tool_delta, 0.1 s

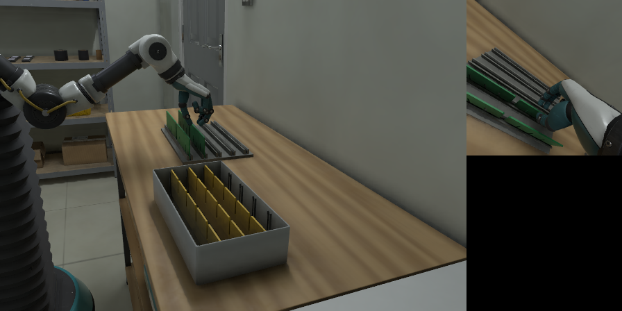R -100 287 1025, 0 100 0, 94 0 35, 14, tips 15 32 124, 24 61 126, 7 61 125, -10 40 66, -21 39 60. Base. Camera 375, 1 35 94, 100 -2 0

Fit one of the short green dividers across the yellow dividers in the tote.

R500500513500500500498t500502500i500497500m500497500r500500500l500500500 B500500500
